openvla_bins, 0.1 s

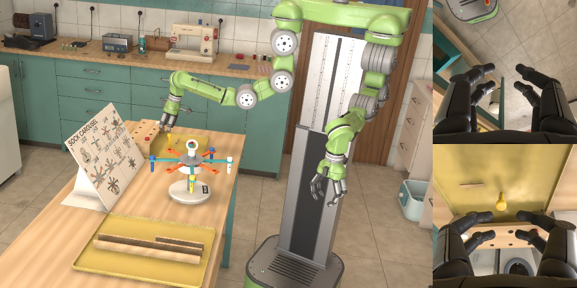R -235 -73 2101, -29 85 44, -16 41 -90, 34, tips 19 -25 130, 18 25 131, -18 25 131, -18 -25 131. L 383 188 1553, -6 90 42, 69 35 -63, 35, tips 18 26 147, 18 -25 147, -18 -26 147, -18 26 147. Base. Camera 1809, 7 -90 -43

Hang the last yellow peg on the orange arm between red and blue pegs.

128 128 129 128 128 128 69 128 128 128 128 128 128 128 128 128 128 128 128 128 128 128 128 128 128 70 128 128 128 128 128 128 128 128 128 128 128 128 128 128 128
